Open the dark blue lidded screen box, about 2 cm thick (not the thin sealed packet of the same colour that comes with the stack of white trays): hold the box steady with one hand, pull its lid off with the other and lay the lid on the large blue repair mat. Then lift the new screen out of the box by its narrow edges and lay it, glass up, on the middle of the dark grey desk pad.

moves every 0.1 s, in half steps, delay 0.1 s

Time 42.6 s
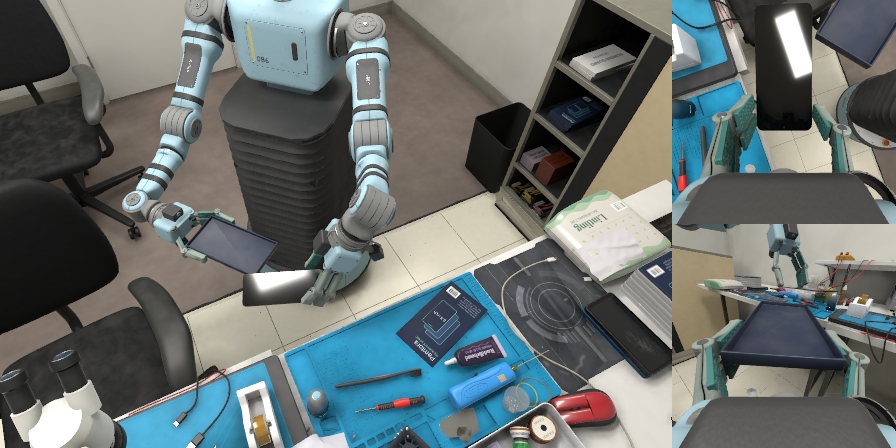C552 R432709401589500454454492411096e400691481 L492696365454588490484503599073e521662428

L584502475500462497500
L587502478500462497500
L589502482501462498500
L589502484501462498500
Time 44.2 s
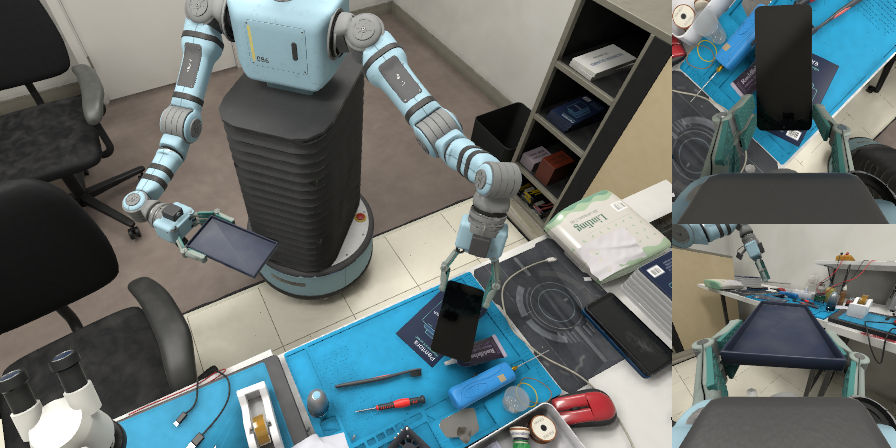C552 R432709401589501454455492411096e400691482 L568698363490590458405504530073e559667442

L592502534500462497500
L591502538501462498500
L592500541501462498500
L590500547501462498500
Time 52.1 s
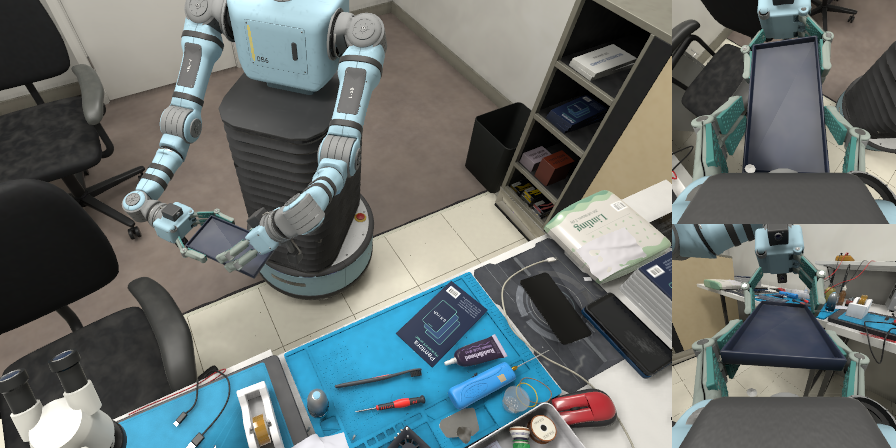C552 R432709401589501454454492411100e400692482 L447704393434572521545516588097e502679437

hold
hold
hold
L514500495
L535500484
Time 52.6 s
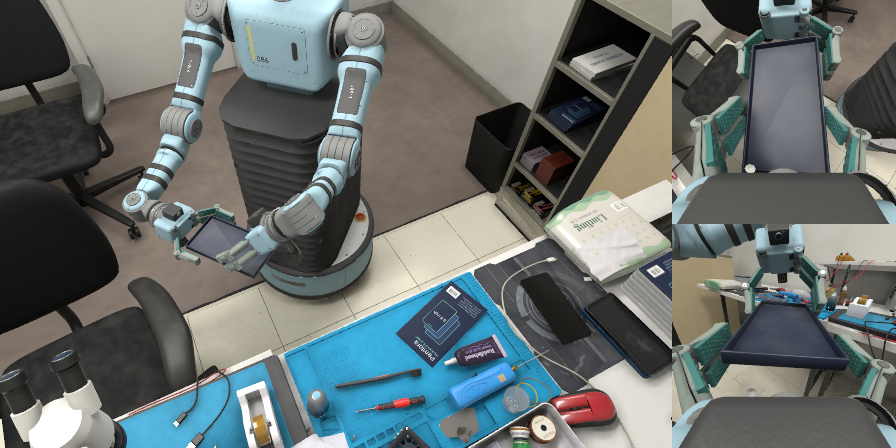C552 R432709401589501454454492411120e400692482 L447704393434572521545516588098e503679437

L553498472
R500500500 L561498468
L561500468498498499500
L562502467498496499500
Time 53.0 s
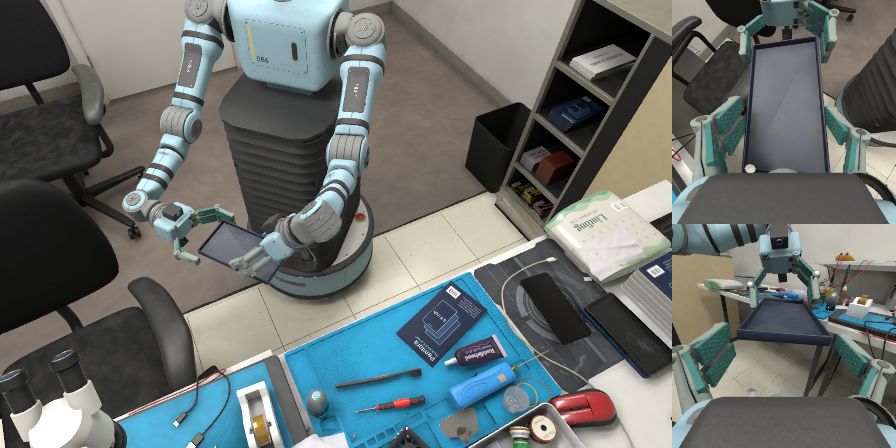C552 R432709401589501454454492411120e400692482 L460704387434572521545516588098e509675433

L558502459500486497500
L552502451501474496500
L545504446499466494500
L542504444499462494500
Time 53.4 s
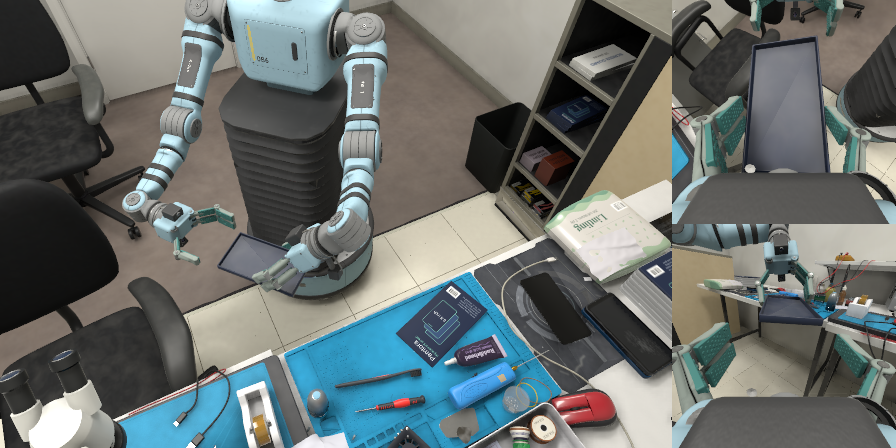C552 R432709401589501454454492411120e400692482 L470705378433573512532514594098e516670431

L544504445499460494500
L544504445498460496500
L547502448498460499500
L551500446498460499500
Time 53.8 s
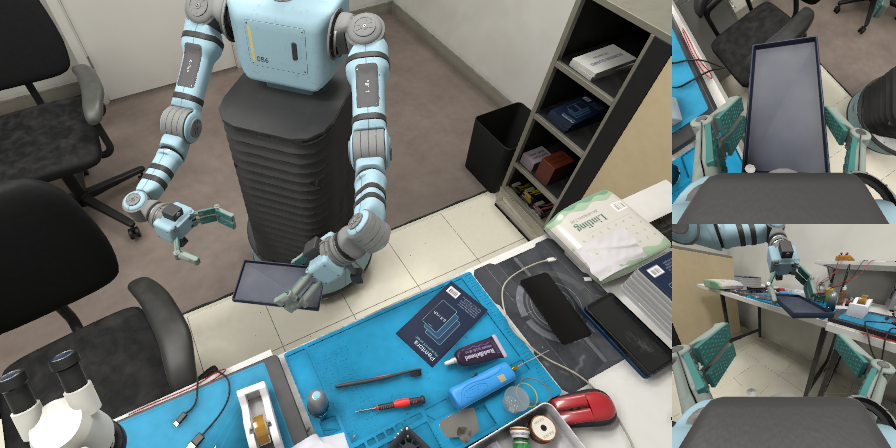C552 R432709401589501454454492411120e400692482 L478706368434575496509514599098e521670430

L554500445497460500500
L557500448497460500500
L558498449497458500500
L562496451497460500500
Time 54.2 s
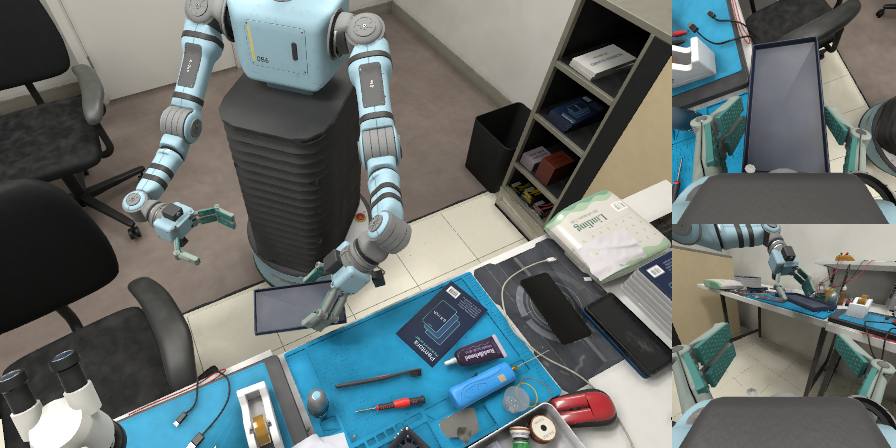C552 R432709401589501454454492411120e400692482 L491706356438574475478514597098e526669431

L563496452496460502500
L564498455496462502500
L555514464496466502500
L538536476497478500500
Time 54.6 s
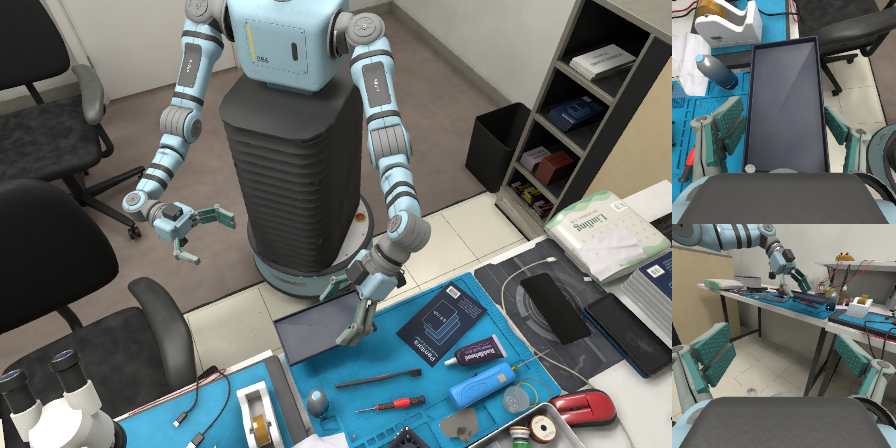C552 R432709401589501454454492411120e400692482 L503707348445573459454515588098e530669431

L520550487497488500500
L506550495
L500542500
L499530502
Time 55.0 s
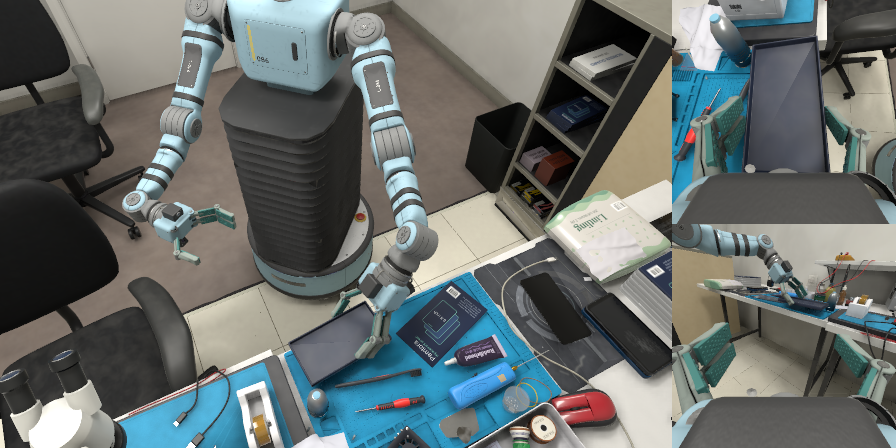C552 R432709401589501454454492411120e400692482 L506716346447572455450516585098e530670431

L500518500
hold
hold
hold
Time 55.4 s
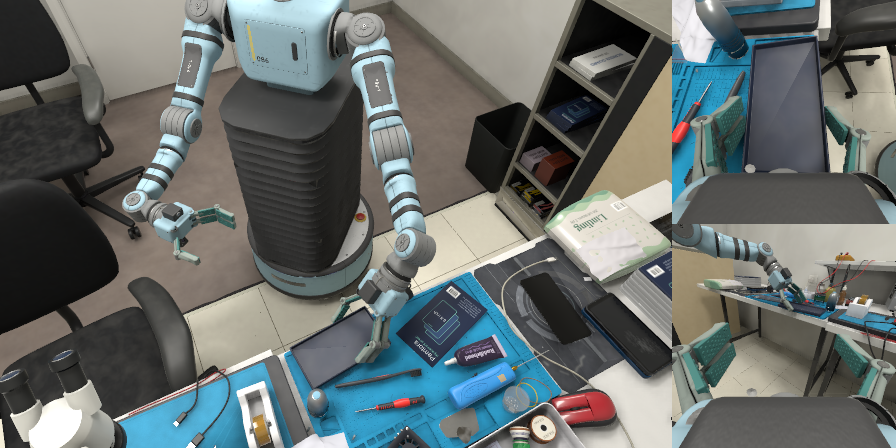C552 R432709401589501454454492411120e400692482 L506719346447572455450516585098e530669431

L499500502500500500522
hold
hold
hold
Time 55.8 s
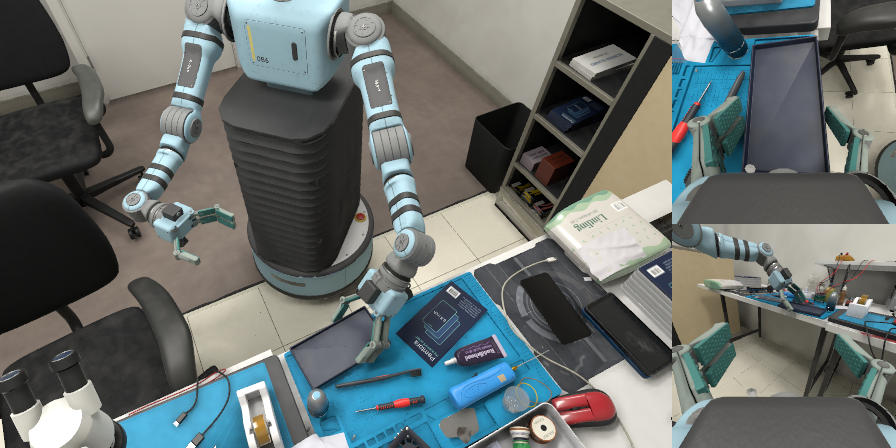C552 R432709401589501454454492411120e400692482 L506719346447572455450516585120e530669431

hold
hold
L500496500
L500476500
L500452500
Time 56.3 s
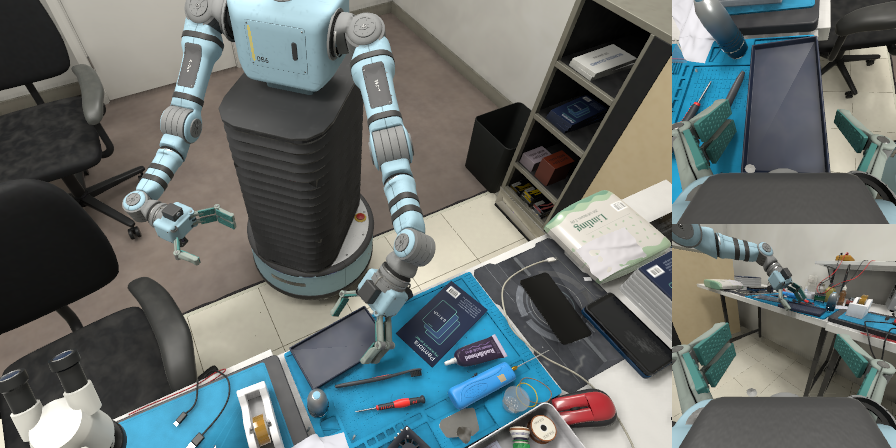C552 R432709401589501454454492411120e400692482 L506717346447572455450516585120e530670431

L500436500
L499430502
L499430502
L500438500
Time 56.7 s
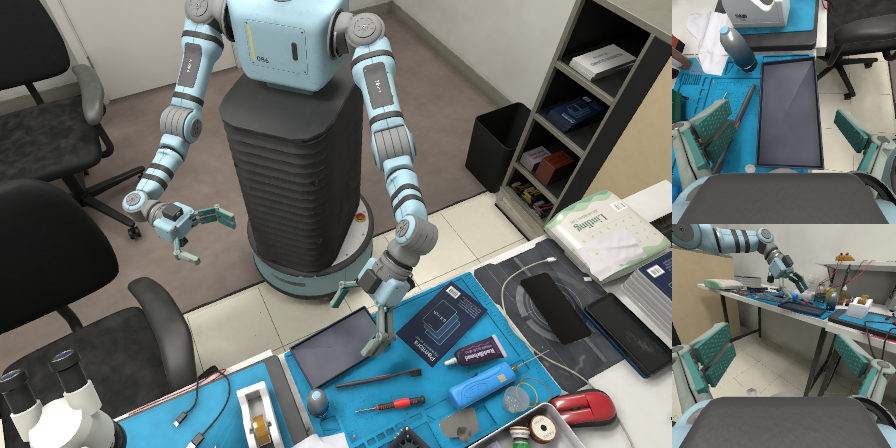C552 R432709401589501454454492411120e400692482 L506704346448572455449516585120e532669431

L500462500
L499486502
hold
hold
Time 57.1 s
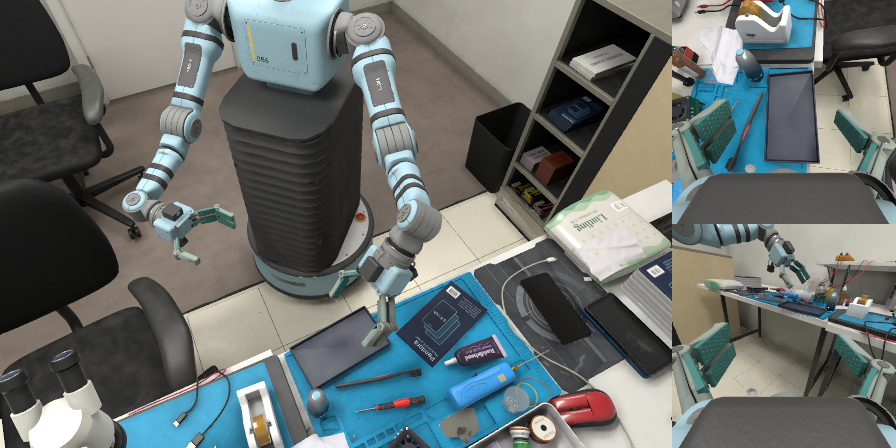C552 R432709401589501454454492411120e400692482 L506699346447572455450516585120e532668431

hold
L500498500
hold
hold
hold
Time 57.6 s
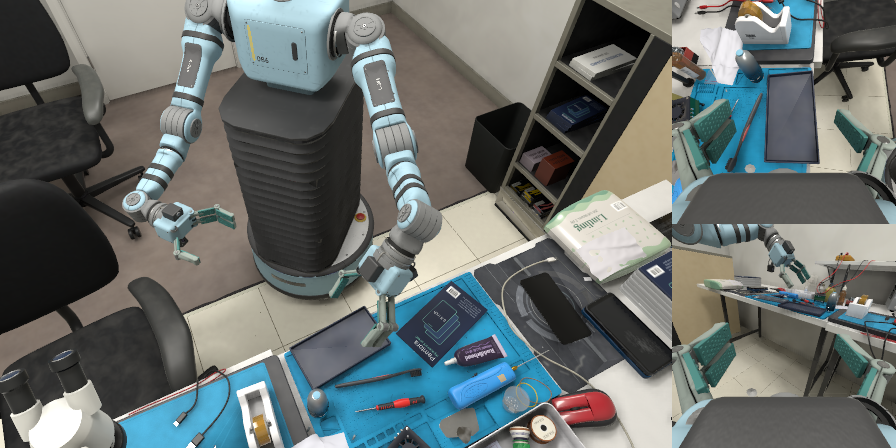C552 R432709401589501454454492411120e400692482 L506699346447572455450516585120e532667431

hold
hold
hold
hold
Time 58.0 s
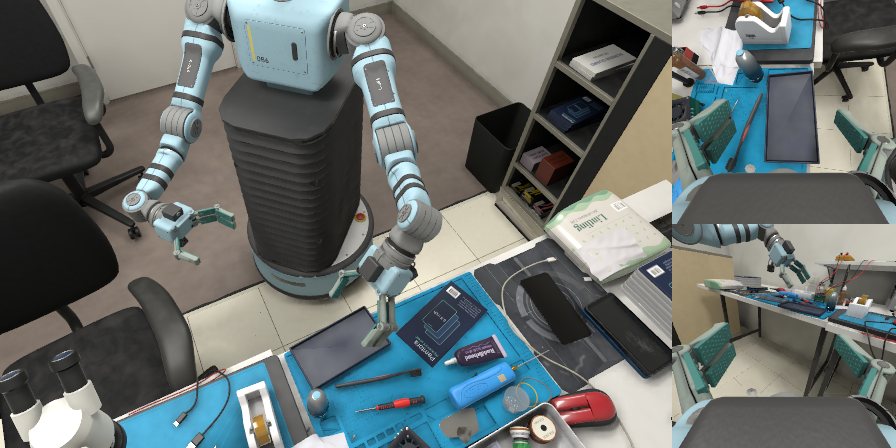C552 R432709401589501454454492411120e400692482 L506699346447572455450516585120e532667431

hold
hold
hold
hold
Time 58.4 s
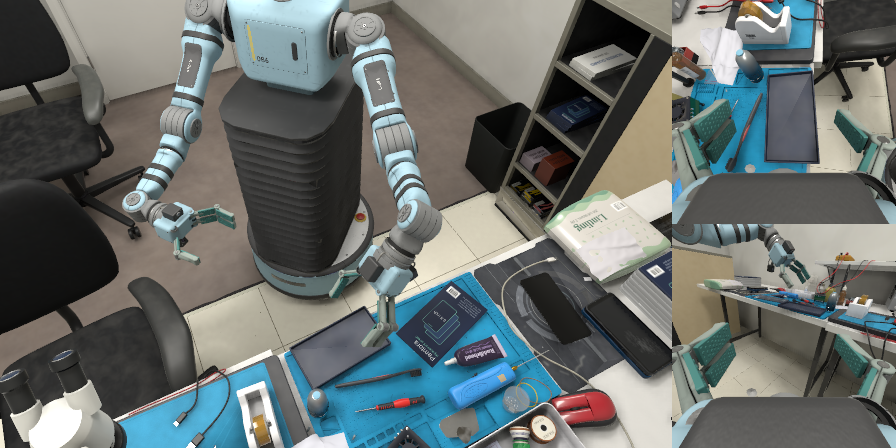C552 R432709401589501454454492411120e400692482 L506699346447572455450516585120e532667431

done
